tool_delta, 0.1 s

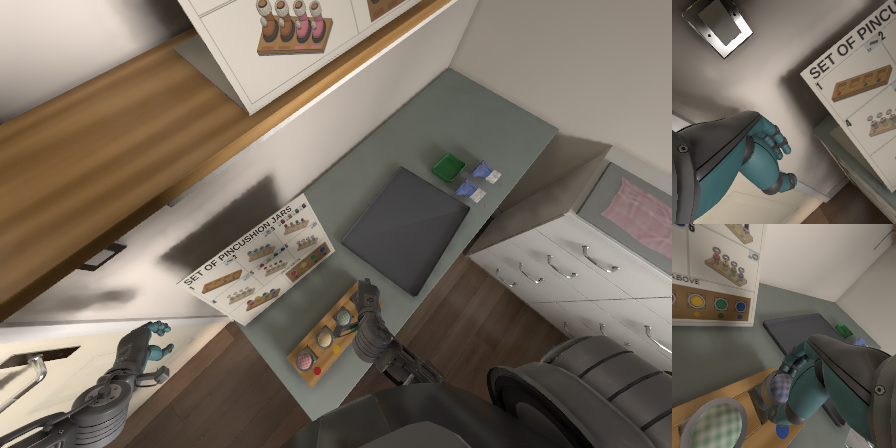R 85 786 43, -1 100 0, 17 0 99, 50, tips 15 13 124, 24 79 125, 6 79 126, -10 42 57. L -449 662 -69, -2 100 0, 58 1 -82, 29, tips 15 -25 124, 24 -69 125, 6 -69 126, -10 -40 66. Base. Head -19 69. Camera 871, 0 93 36, 100 0 0

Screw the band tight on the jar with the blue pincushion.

R500499501500500554486t502513498i499493499m500493499r500500500 L500500500500500500501t500500500i500500501m500500500r500500500 B500500500 E500500
